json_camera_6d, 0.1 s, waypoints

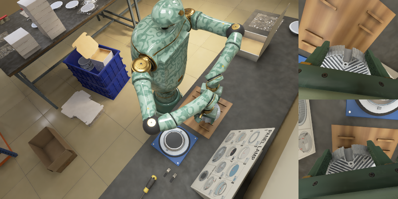R 310 114 990, 15 56 81, -91 -25 34, 81. L 367 -3 1059, 18 52 83, 91 23 -34, 81. Base. Camera 1087, -17 -54 -83
{"right": {"position": [0.310, 0.114, 0.990], "rotation": [-0.395, 0.790, -0.468, -0.906, -0.249, 0.343], "gripper": 0.081}, "left": {"position": [0.367, -0.003, 1.059], "rotation": [0.369, -0.821, 0.437, 0.912, 0.230, -0.339], "gripper": 0.081}, "base": [0.000, 0.000, 0.000]}

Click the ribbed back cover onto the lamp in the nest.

{"right": {"position": [0.311, 0.108, 0.993], "rotation": [-0.377, 0.807, -0.454, -0.912, -0.239, 0.333], "gripper": 0.080}, "left": {"position": [0.366, 0.000, 1.054], "rotation": [0.369, -0.810, 0.456, 0.913, 0.225, -0.340], "gripper": 0.080}, "base": [0.000, -0.017, -0.049]}
